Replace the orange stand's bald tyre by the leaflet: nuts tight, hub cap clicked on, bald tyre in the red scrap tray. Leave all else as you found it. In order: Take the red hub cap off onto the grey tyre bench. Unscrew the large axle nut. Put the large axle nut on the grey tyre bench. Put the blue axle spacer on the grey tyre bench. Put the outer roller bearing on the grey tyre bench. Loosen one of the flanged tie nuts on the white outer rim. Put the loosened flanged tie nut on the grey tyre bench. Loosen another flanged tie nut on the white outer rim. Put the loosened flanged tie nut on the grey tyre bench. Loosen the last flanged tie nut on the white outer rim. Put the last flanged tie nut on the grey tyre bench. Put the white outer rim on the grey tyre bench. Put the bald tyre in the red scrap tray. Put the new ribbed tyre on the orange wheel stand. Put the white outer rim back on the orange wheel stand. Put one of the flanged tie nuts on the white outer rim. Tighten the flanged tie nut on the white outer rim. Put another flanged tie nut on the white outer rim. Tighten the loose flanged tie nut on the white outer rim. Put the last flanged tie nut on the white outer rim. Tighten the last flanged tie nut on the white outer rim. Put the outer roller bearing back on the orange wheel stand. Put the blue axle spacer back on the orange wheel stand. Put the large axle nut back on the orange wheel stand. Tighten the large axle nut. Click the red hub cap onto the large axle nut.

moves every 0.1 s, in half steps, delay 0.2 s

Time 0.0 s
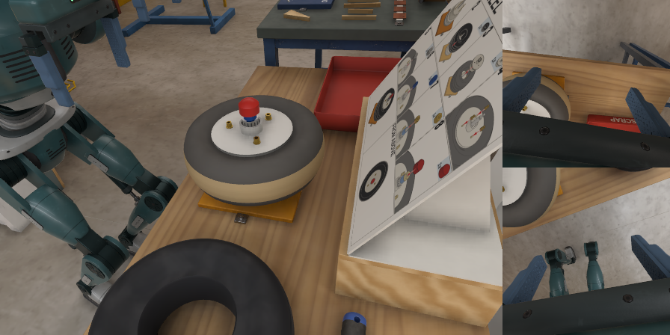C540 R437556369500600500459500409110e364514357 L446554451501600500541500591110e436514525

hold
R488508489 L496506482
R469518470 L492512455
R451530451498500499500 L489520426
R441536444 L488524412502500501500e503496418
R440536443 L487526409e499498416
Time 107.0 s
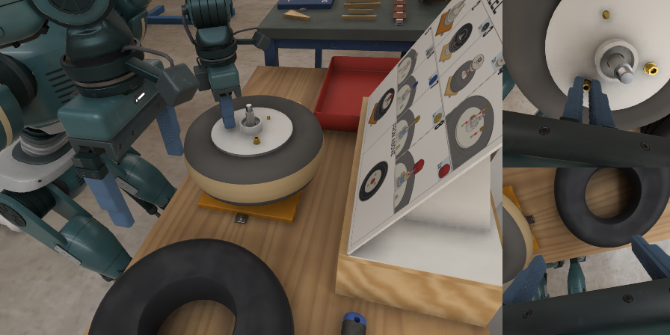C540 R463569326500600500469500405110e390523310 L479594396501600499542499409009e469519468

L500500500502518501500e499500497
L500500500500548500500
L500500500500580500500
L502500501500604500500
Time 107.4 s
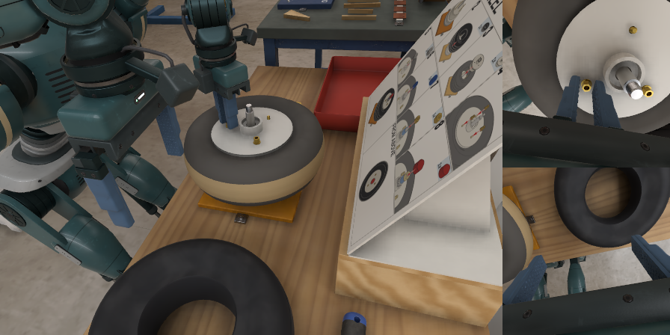C540 R463569326500600500469500405110e390523310 L479594396501600500555499417018e468518467

L500500500500614500500
L500500500500616500500
L500500500500616500500
L501500498500616500500e513522505
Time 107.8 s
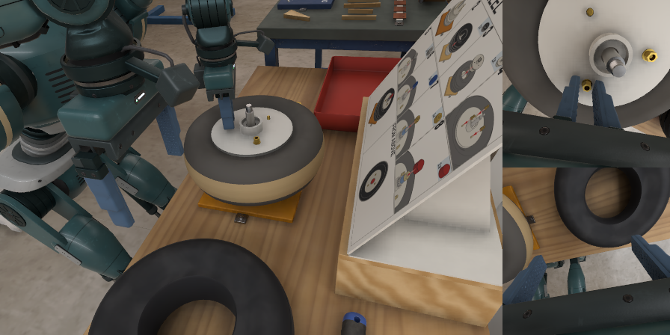C540 R463569326500600500469500405110e390523310 L479594396500600500491500400018e472523469

L501500498500616500500
L500500500500616500500
L500502500500616500500
L500500500498616499500
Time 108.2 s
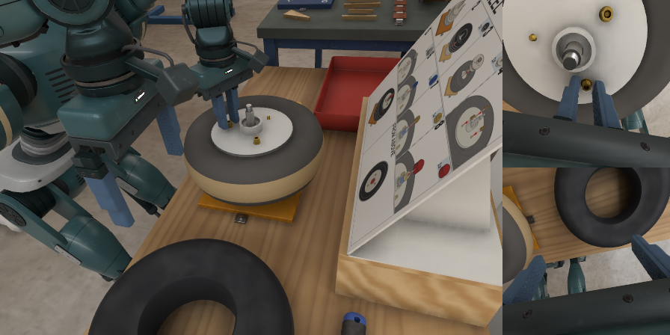C540 R463569326500600500469500405110e390523310 L479594396500600500420500440018e475528470

L500500500500616500500e507518504
L499500502500616500500
L500500500500616500500
L500500500500616500500
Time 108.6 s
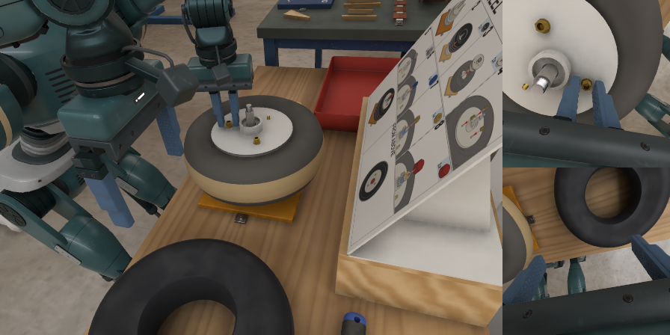C540 R463569326500600500469500405110e390523310 L479594396501600500402501519018e478534471

L501500498500616500500e506516501
L500500500500616500500
L500500500500616500500
L500502500500616500500
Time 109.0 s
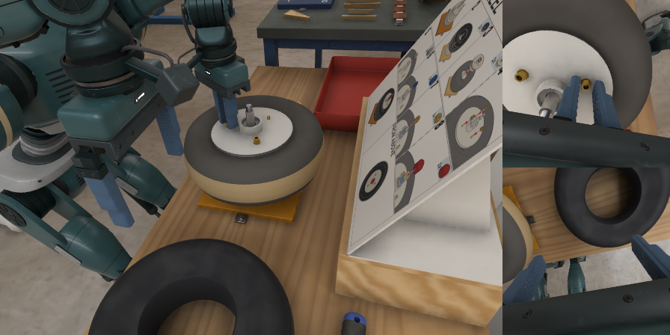C540 R463569326500600500469500405110e390523310 L479594396501600500457501590018e479539471

L500500500500616500500
L500500500500616500500e503512499
L500500500500616500500
L500500500500616500500
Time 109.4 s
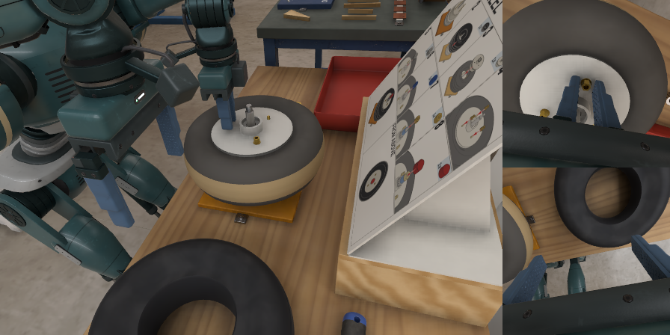C540 R463569326500600500469500405110e390523310 L479594396500600500528500596018e481542471

L500500500500616500500
L500500500501608498482
L498502499501572498500
L498500499
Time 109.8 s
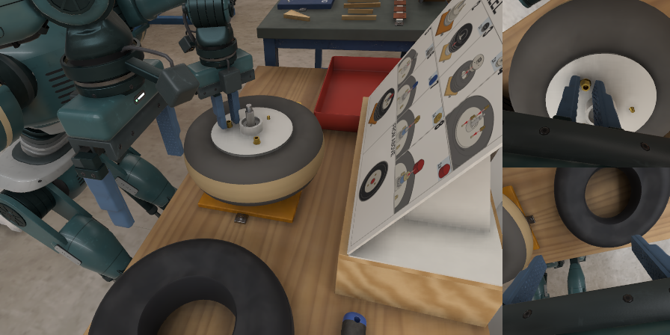C540 R463569326500600500469500405110e390523310 L479594396500600500590500543018e481545471

hold
L500500500500500500500
hold
hold
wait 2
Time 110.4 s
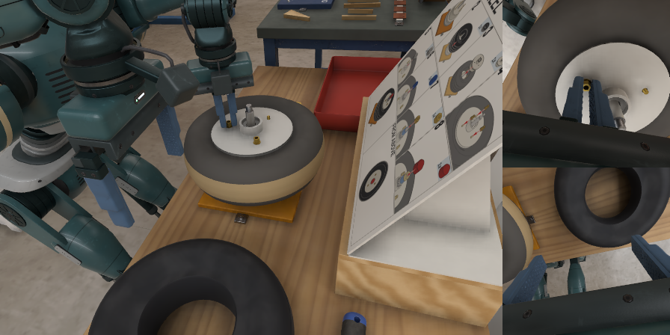C540 R463569326500600500469500405110e390523310 L479594396501600500599499513010e481546471

L500500500500476500500e498490499
L500500500500450500500
L500500500500420500500
L500500500500398500500
L500500500500386500500
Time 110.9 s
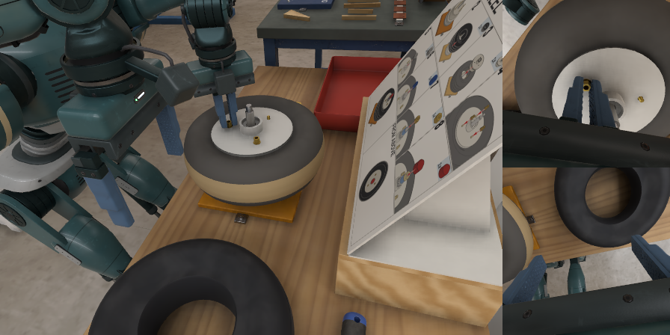C540 R463569326500600500469500405110e390523310 L479594396501600500593499536010e481545471

L500500500500382500500
L500500500500384500500e495480502
L500500500500384500500
L502500501500382500500
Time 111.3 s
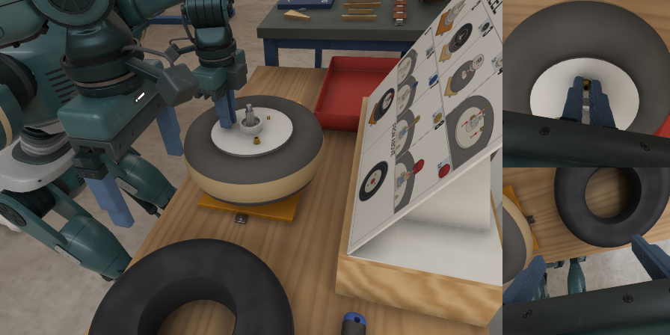C540 R463569326500600500469500405110e390523310 L479594396501600500529500596010e480542471

L502500501500384500500
L502500501500384500500
L500500500500384500500e492476502
L500500500500384500500
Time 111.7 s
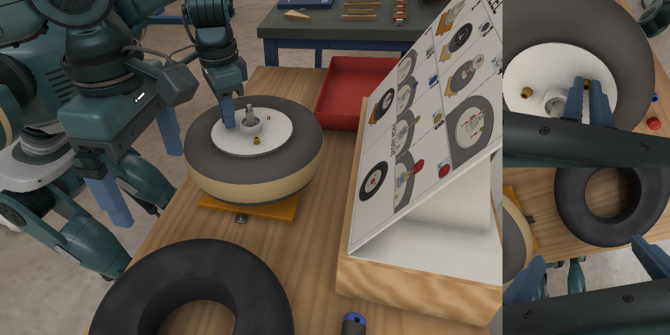C540 R463569326500600500469500405110e390523310 L479594396500600500457500590009e480539471

L500500500500384500500
L500500500500382500500
L500500500501384498500
L500500500501384498500
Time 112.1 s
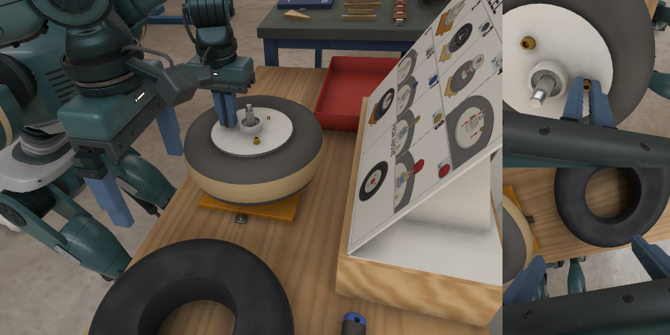C540 R463569326500600500469500405110e390523310 L479594396500600500402500518009e478534471

L500500500500384500500e487472495
L500500500500384500500
L500500500500384500500
L502500501500384500500
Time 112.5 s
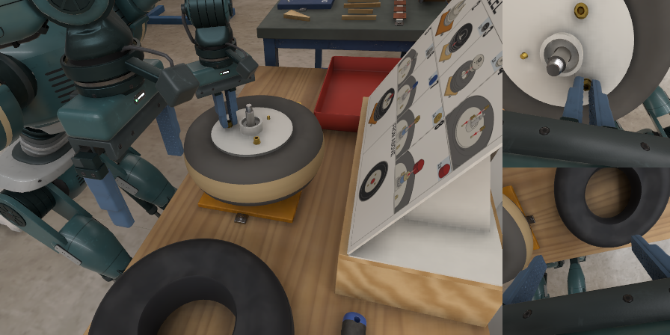C540 R463569326500600500469500405110e390523310 L479594396500600500415500448009e476530471

L502500501500384500500
L502500501500384500500
L502500501500384500500e478468491
L502500501502382501500
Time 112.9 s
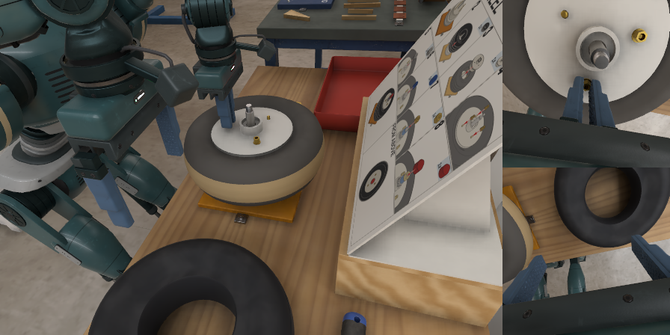C540 R463569326500600500469500405110e390523310 L479594396500600499481499402009e473525470

L502500501502390501510
L502500501501430498509
L500500500501478498500
L500500500500520500500
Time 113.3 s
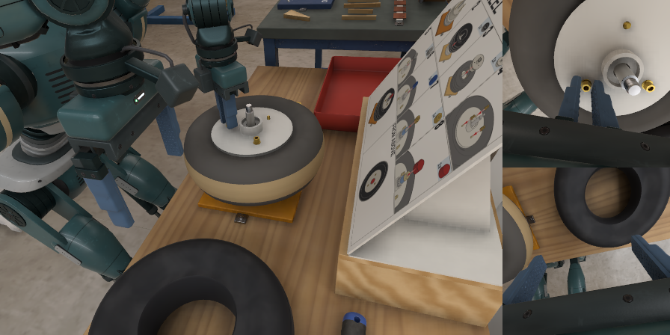C540 R463569326500600500469500405110e390523310 L479594396501600500559499419018e468518467

L500500500500548500500
L500500500500578500500
L498500499500602500500
L500500500500614500500
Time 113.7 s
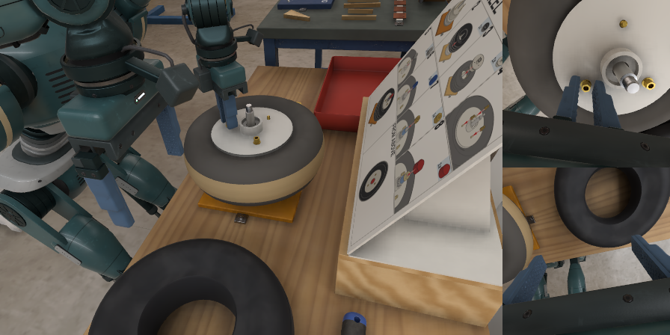C540 R463569326500600500469500405110e390523310 L479594396501600500540499408018e469519468

L500500500500618500500e517524507
L500500500500616500500
L500500500500616500500
L500502500500616500500
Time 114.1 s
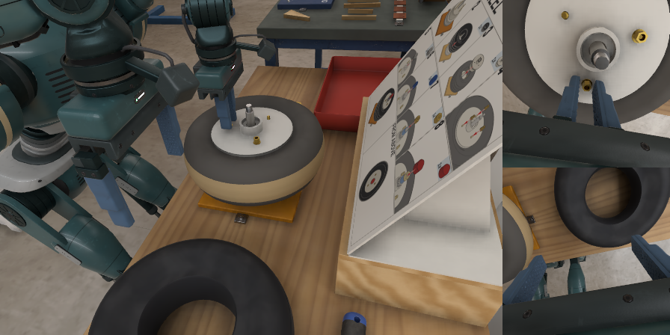C540 R463569326500600500469500405110e390523310 L479594396501600500452500412018e474526470

L500500500500616500500
L500500500500616500500e510520503
L500500500500618500500
L500500500500616500500
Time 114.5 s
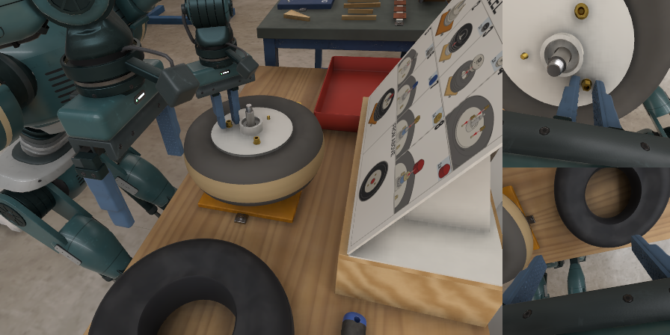C540 R463569326500600500469500405110e390523310 L479594396500600500406500467018e476531471

L500500500500616500500
L500500500500616500500
L500500500500616500500e506516501
L500500500500616500500
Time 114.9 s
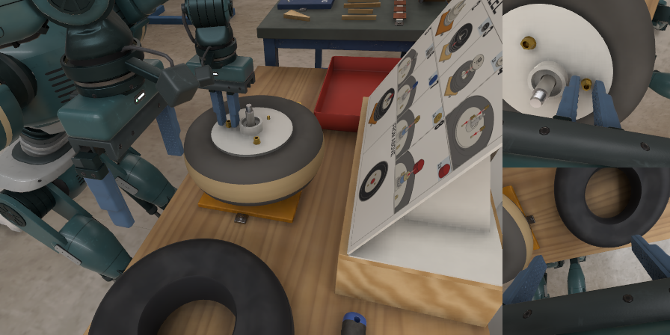C540 R463569326500600500469500405110e390523310 L479594396501600500412501548018e478535471

L500500500500616500500
L500502500500618500500
L500500500500616500500
L498500499500616500500e503512499
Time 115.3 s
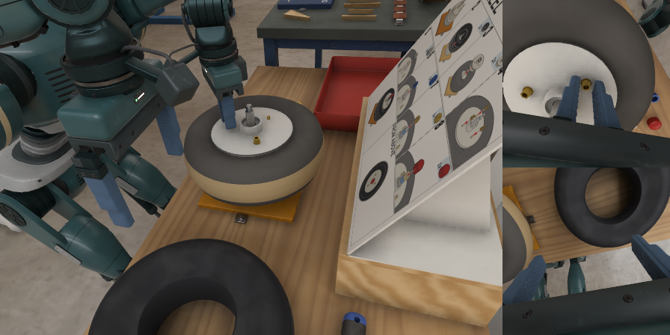C540 R463569326500600500469500405110e390523310 L479594396501600500487500599018e480540471

L500500500500616500500
L500500500500618500500
L500500500500616500500
L500500500500616500500
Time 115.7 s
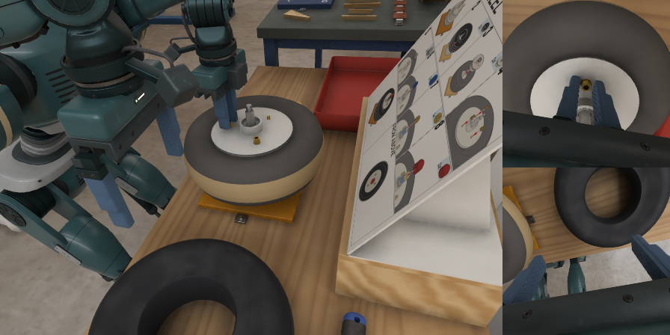C540 R463569326500600500469500405110e390523310 L479594396500600500565500576018e481544471

L500500500500610500482e502508501
L500500500500570500500
L500500500501528498500
L500500500501506498500
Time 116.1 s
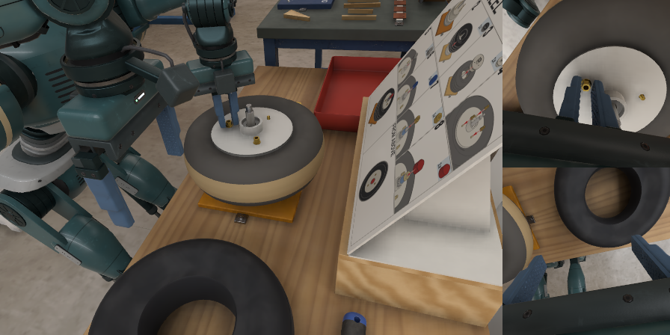C540 R463569326500600500469500405110e390523310 L479594396500600500598500518011e481546471

hold
hold
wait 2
L500500500500476500500
L500500500500448500500
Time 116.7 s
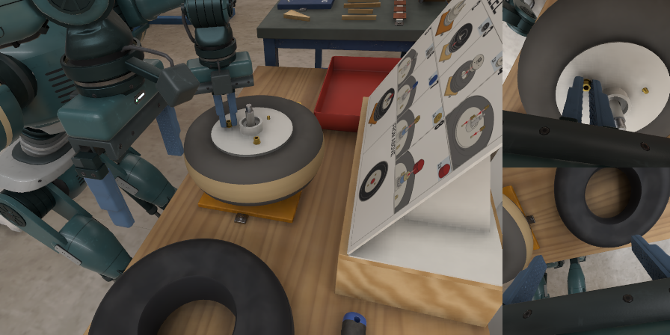C540 R463569326500600500469500405110e390523310 L479594396501600500599499512010e481546471

L500500500500418500500
L500500500500396500500
L500500500500386500500
L500500500500384500500e496482500
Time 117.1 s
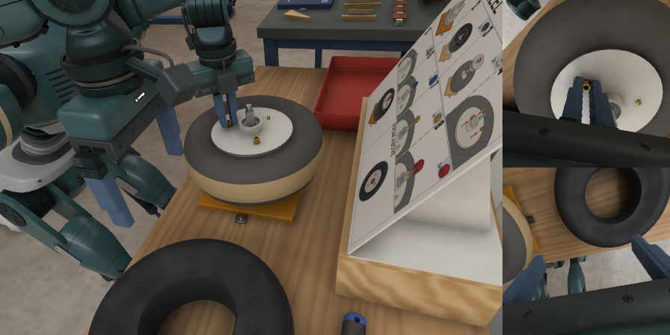C540 R463569326500600500469500405110e390523310 L479594396501600500585499553010e481544471

L500500500500384500500
L500500500500384500500
L502500501500382500500
L502500501500382500500e495480502
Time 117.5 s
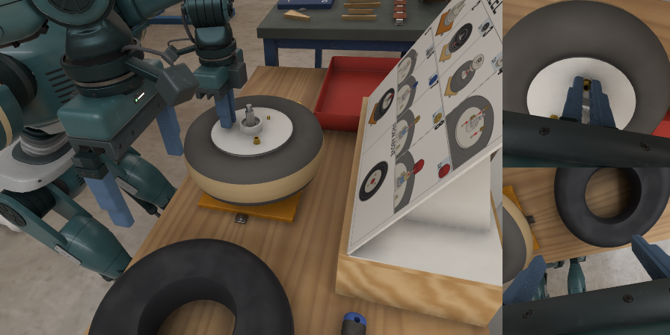C540 R463569326500600500469500405110e390523310 L479594396501600500518500598010e480541471

L502500501500384500500
L502500501500384500500
L502500501500384500500
L502500501500384500500e491476500
